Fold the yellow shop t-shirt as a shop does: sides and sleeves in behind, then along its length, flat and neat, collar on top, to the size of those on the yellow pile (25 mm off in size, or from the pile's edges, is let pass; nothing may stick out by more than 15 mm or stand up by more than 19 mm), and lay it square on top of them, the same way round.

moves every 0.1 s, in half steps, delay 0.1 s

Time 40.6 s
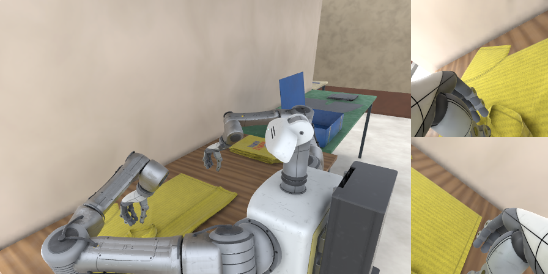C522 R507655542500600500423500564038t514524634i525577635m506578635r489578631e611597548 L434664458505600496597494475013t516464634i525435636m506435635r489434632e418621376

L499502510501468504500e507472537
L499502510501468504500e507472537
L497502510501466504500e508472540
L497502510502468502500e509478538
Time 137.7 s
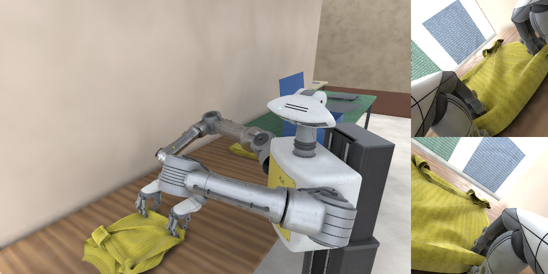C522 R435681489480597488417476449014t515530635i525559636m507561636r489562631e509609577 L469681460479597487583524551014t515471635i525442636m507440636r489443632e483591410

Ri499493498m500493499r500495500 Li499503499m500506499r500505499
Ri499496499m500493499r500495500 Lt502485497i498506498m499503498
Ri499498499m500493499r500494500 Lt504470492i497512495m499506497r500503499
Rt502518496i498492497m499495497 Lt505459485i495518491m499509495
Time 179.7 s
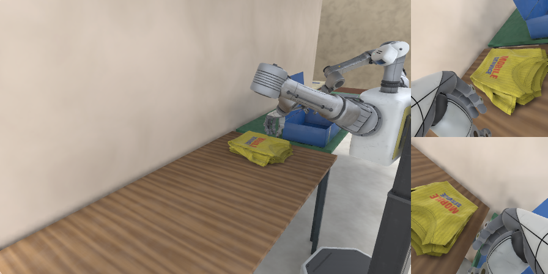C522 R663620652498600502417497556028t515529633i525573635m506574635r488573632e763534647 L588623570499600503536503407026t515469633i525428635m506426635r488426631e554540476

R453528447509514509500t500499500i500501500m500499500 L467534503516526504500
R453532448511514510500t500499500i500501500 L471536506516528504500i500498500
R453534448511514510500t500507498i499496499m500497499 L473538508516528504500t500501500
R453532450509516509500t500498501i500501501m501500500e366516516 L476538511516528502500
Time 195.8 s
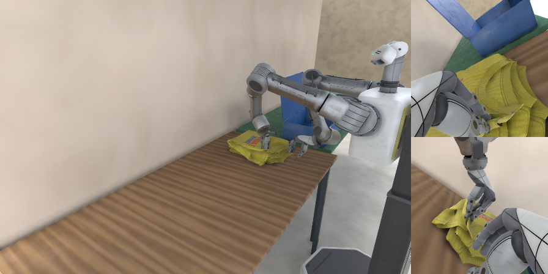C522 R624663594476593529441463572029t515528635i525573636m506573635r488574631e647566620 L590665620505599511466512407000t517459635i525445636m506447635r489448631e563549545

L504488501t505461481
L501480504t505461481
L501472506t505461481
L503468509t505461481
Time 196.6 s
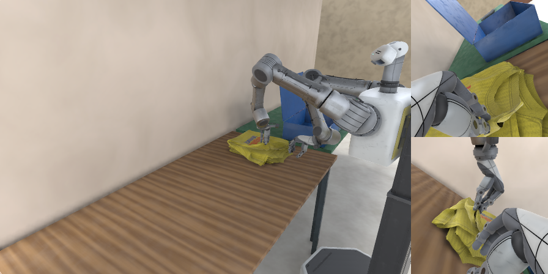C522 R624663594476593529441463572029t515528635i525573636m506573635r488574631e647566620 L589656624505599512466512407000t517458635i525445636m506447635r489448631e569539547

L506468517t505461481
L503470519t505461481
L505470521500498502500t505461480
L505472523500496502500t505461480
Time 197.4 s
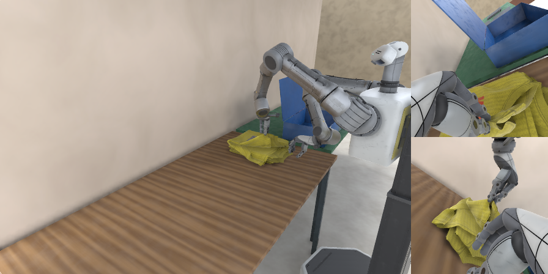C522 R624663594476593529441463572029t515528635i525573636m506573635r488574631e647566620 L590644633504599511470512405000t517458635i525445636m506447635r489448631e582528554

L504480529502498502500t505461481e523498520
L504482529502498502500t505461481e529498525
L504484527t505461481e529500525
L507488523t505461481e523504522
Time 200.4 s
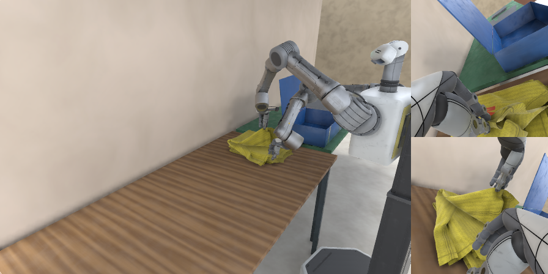C522 R591667597479593529503471596029t515528635i525573636m506573635r488574631e643579613 L591639643503599512472512405000t517458635i525445636m506447635r489448631e590526560

R450528521492520501500e504574499 Lt505461480
R455528519492518501500e507574497 Lt505461481
R467522517494514501500 Lt505461481
R480514511498508502500 Lt505461481
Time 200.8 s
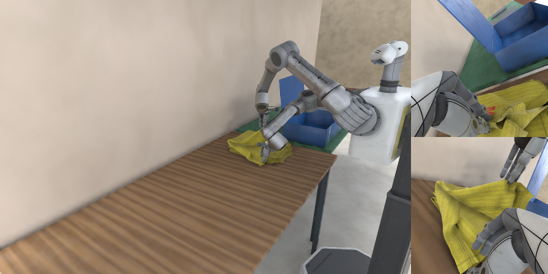C522 R582672600483595527517476596029t515528635i525573636m506573635r488574631e643592612 L590639643503599512472512405000t517458635i525445636m506447635r489448631e590526560

R491504505499504504500 Lt505461481
Lt505461480
Lt505461480
Lt505461481
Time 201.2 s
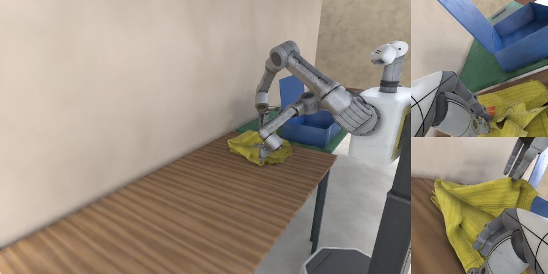C522 R579675602484595526521478595029t515528635i525573636m506573635r488574631e642595610 L591639643503599512472512405000t517458635i525445636m506447635r489448631e590526560

Lt505461481
Lt505461481
R500502502 Lt505461481
R495506503 Lt505461480
R491510507 Lt505461480
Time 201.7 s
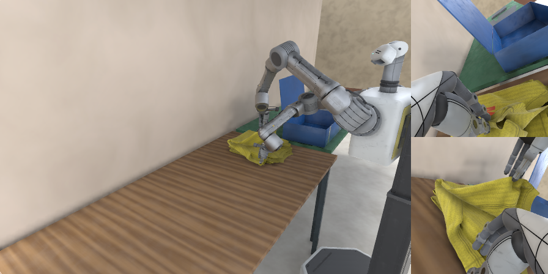C522 R578675602483595526521478595029t515528635i525573636m506573635r488574631e643595610 L590639643503599512472512405000t517458635i525445636m506447635r489448631e590526560

R491516509e501524494 Lt505461481
R491520509e507532497 Lt505461481
R493520507500500500500e505532495 Lt505461481
R497516504 Lt505461481
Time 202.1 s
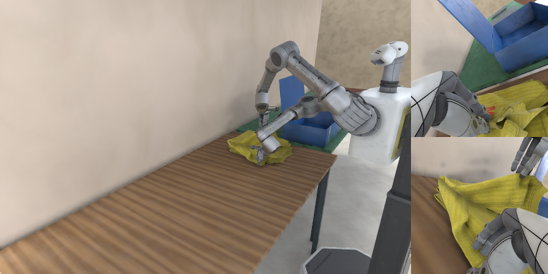C522 R576679604484595526521478595029t515528635i525573636m506573635r488574631e643599609 L590639643503599512472512405000t517458635i525445636m506447635r489448631e591526560

R500512502 Lt505461481
R502506500 Lt505461480
Lt505461480
Lt505461481
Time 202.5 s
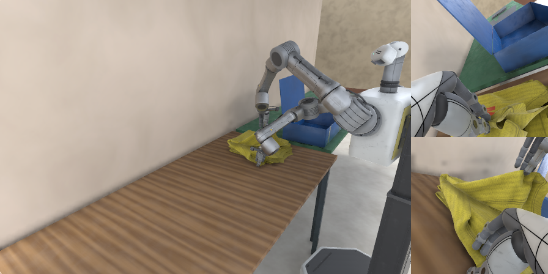C522 R575681604484595526521478595028t515529634i525573636m506573635r488574631e643602608 L591639643503599512472512405000t517458635i525445636m506447635r489448631e591526560

Lt505461481
Rt500502500i500497500m500499500r500499500 Lt505461481
R503504505t501505500i500494500m500495500r500495500 Lt505461481
R503504507i500494500 Lt505461480
R505502509t501504500i500493499m500495500r500495500 Lt505461480
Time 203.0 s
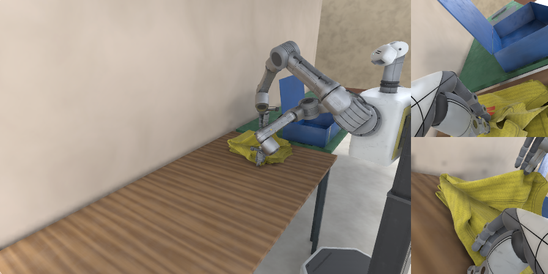C522 R575681605484595526521478595021t516532634i525569636m506570635r488571631e643602608 L591639643503599512472512405000t517458635i525445636m506447635r489448631e591526560

R505502509t500503500i500493499m500495500r500495500 Lt505461481
R505502509t500503500i500494500m500495500r500495500 Lt505461481
R505502509t500503500i500496500m500495500r500495500 Lt505461481
R505500507t500503500i500496500m500495500r500495500 Lt505461481
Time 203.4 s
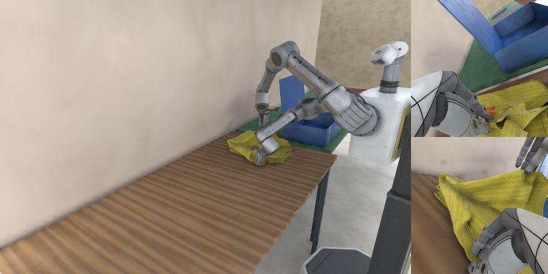C522 R575682606484595526521478595010t516537634i525561635m506564635r488565631e643602609 L591639643503599512472512405000t517458635i525445636m506447635r489448631e591526560

R505500507t500503500i500495500m500495500r500495500 Lt505461480
R505500507t500503500i500495500m500495500r500495500 Lt505461480
R505500507t501503500i500495500m500496500r500495500 Lt505461481
Rt501503500i500495499m500496500r500496500 Lt505461481
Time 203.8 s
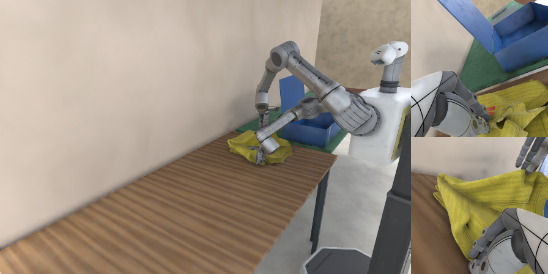C522 R576682608484595526521478595000t517540634i525556636m506557635r488558631e644602610 L591639643503599512472512405000t517458635i525445636m506447635r489448631e591526560

Rt501504501i500495499m500496501r500496500 Lt505461481
Rm500496501r500495500 Lt505461481
Rt501505500m500496500 Lt505461480
Rt501508499 Lt505461480
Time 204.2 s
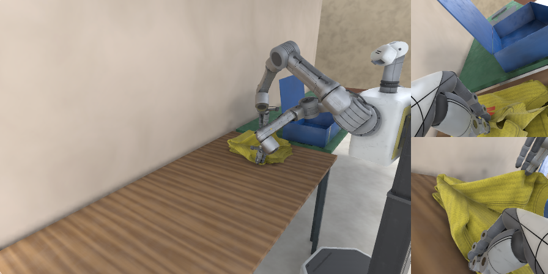C522 R576681608484595526521477595000t517542635i526553635m506553636r488554631e644601611 L591639643503599512472512405000t517458635i525445636m506447635r489448631e591526560

Rt502514495i497492497m500496498 Lt505461481
Rt503526489i495486494m499493496 Lt505461481
Rt505536481i493479490m499489494 Lt505461481
Rt505535481i494478489 Lt505461481
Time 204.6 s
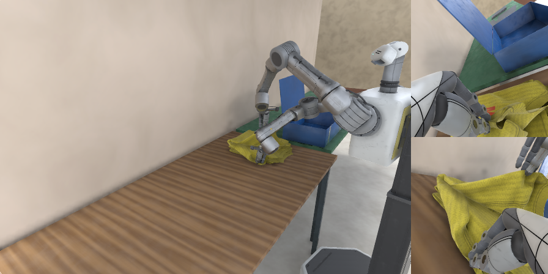C522 R576681608484595526521477595000t518546635i524554636m506551635r488552631e644601611 L591639643503599512472512405000t517458635i525445636m506447635r489448631e591526560

Rt504535482 Lt505461480
Rt504533482 Lt505461480
Rt504533482 Lt505461481
Rt504532482 Lt505461481
Rt504532482 Lt505461481
Rt504532483 Lt505461481
Rt504532483 Lt505461480
Rt504532483 Lt505461480
R503500496t504532483 Lt505461481
R505496497500500502500t504532483 Lt505461481
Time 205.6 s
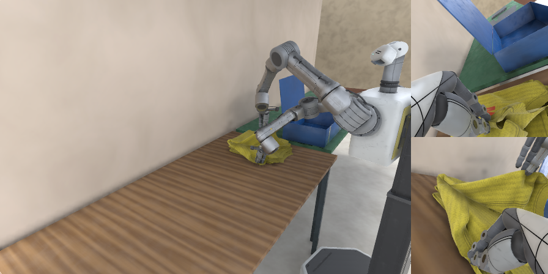C522 R576681608484595526521477595000t518549634i527554636m506549634r488552631e644601611 L591639643503599512472512405000t517458635i525445636m506447635r489448631e591526560

R507492497501500504500t504532483 Lt505461481
R506486499503500505500t504532483 Lt505461481
R506480499505500505500t504531483 Lt505461480
R507480497505500505500t504531483 Lt505461480
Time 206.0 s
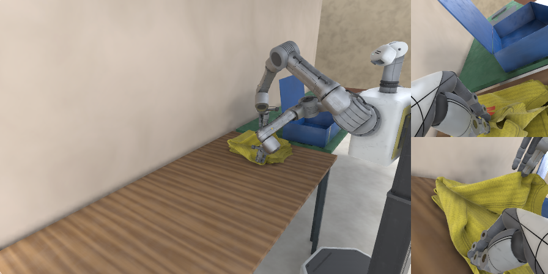C522 R576679608482594528521476595000t518550634i527555636m506547633r488551631e644600611 L590639643503599512472512405000t517458635i525445636m506447635r489448631e591526560

R506484499503500505500t504531483 Lt505461481
R506488499501500504500t504531483 Lt505461481
R504492499502500502500t504531483 Lt505461481
Rt499496501i498497499m501507503r500502500 Lt505461481
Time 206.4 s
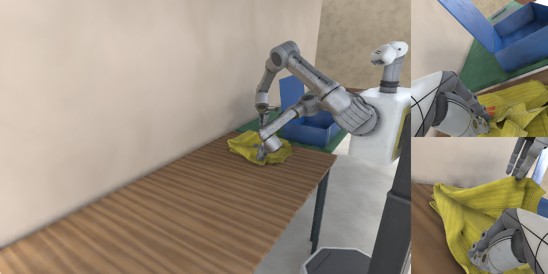C522 R577677608479593529522475594000t518550634i527555636m506546633r488551631e644598613 L590639643503599512472512405000t517458635i525445636m506447635r489448631e591526560

R502498500i498500500m501508503r500504500 Lt505461480
Lt505461480
Rm500506502 Lt505461481
Rt500501499i499496498m500505501 Lt505461481
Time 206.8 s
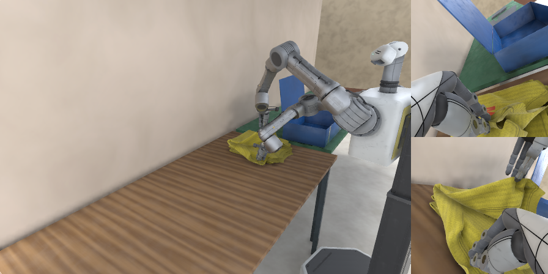C522 R577676608479593530522475594000t518548634i526557637m506549633r488555631e644598612 L590639643503599512472512405000t517458635i525445636m506447635r489448631e591526560

Rm500505502 Lt505461481
Rt501503499i499495498m500504502 Lt505461481
Rt500501499i499496498m500504502 Lt505461480
R502498498498502500500t500500499i499497499m500505503r500501500 Lt505461480
R502498498496504497500t499492501i500503500m500511503r500507501 Lt505461481
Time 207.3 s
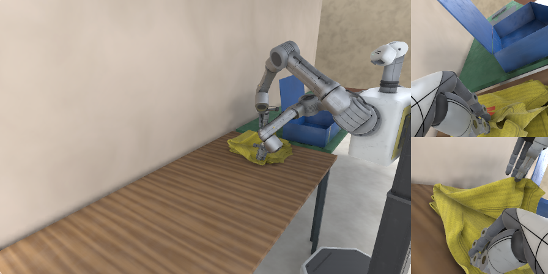C522 R577676608479593530522475594000t518549633i526558636m506550633r488555631e644598612 L591639643503599512472512405000t517458635i525445636m506447635r489448631e591526560

R500498498493506495500t497483501i501511500m500520503r500514501 Lt505461481
R497500495487510492500t497480501i500517501m500524504r500512500 Lt505461481
R495500495485514492500i499514500m500513500r500509499 Lt505461481
R497498495483516489500i499507499r500507499 Lt505461480
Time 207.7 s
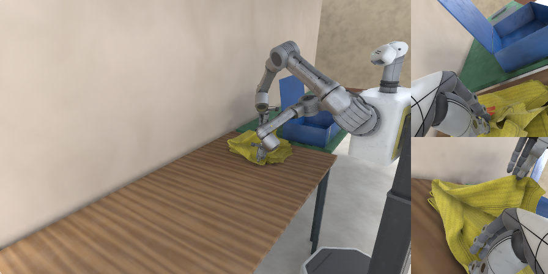C522 R576677607484595526526479594018t516534634i527567636m506569637r488567632e644599611 L591639643503599512472512405000t517458635i525445636m506447635r489448631e591526560

R497498495485514492500i499501499r500505500 Lt505461480
R499498496489510494500 Lt505461481
R500500498493506495500t500501501m501499500 Lt505461481
R502500500 Lt505461481
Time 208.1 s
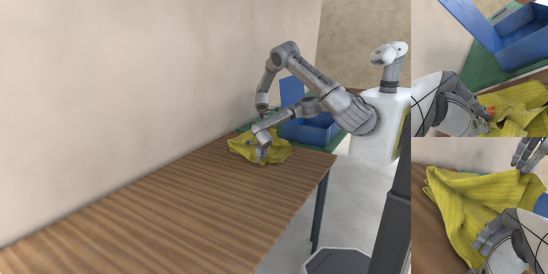C522 R576677606492598517534487593030t515527634i525574636m506574636r488574631e643600608 L590639643503599512472512405000t517458635i525445636m506447635r489448631e591526560

R504504501t500501500 Lt505461481
R504508499 Lt505461480
R504514499 Lt505461480
R504516501 Lt505461481
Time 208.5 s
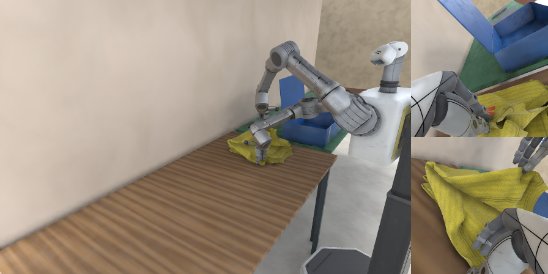C522 R576678606494599515535488593029t515528634i525574636m507573636r488574631e642601607 L591639643503599512472512405000t517458635i525445636m506447635r489448631e591526560

R504514501 Lt505461481
R502512500 Lt505461481
R502508500 Lt505461481
Lt505461480
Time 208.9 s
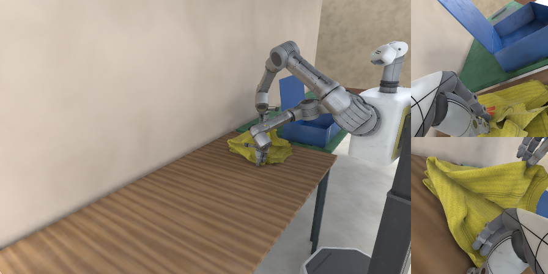C522 R576682606494599515535488593029t515528634i525574636m507573636r488574631e642603606 L590639643503599512472512405000t517458635i525445636m506447635r489448631e591526560

Lt505461480
Lt505461481
Rt500498501m499500500 Lt505461481
R504504503t500501501i500496500m500496500r500497500 Lt505461481
R505504505502502500500t501503501i500494500m500494500r500495500 Lt505461481
R505506509504502499500t501505500i500494500 Lt505461480
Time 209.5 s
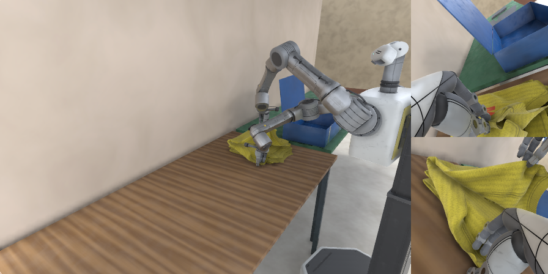C522 R576682606494599515535488593028t515529634i525574636m506573636r488574631e643603606 L591639643503599512472512405000t517458635i525445636m506447635r489448631e591526560

R506506511507500497500t501506500i500494500m500494500r500495500 Lt505461480
R506506511507500497500t501508499i500494499m500494499r500495500 Lt505461481
R506506511506502499500t501506500i500494500m500494500r500495500 Lt505461481
R506506511506502499500t501506500i500494500m500494500r500495500 Lt505461481
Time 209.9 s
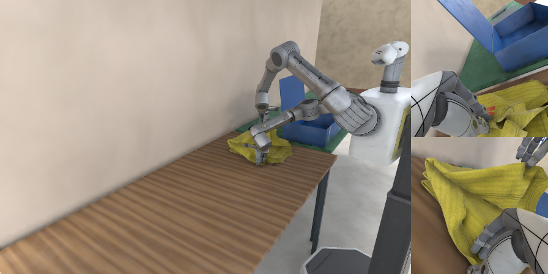C522 R576682607495598517535486592016t516533635i525565636m507565636r488567631e642603606 L591639643503599512472512405000t517458635i525445636m506447635r489448631e591526560

R506504511t501505500i500495500m500495500r500495500 Lt505461481
R506504511504500499500t501506500i500494500m500495500r500495500 Lt505461480
R506504511t501506500i500494500m500495500r500495500 Lt505461480
R507502509t501506499i500494499m500495500r500495500 Lt505461481
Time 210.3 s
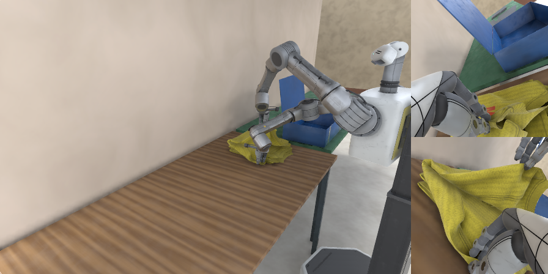C522 R577682609495598520536483592003t516538635i525558636m507558635r488560631e642603606 L591639643503599512472512405000t517458635i525445636m506447635r489448631e591526560

Rt501507499i500494498m500495500r500495500 Lt505461481
Rt501507498i499496499m500499500r500495500 Lt505461481
Rt502521493i497490496m499497498r500496500 Lt505461481
Rt504533486i495484493m499493496 Lt505461480
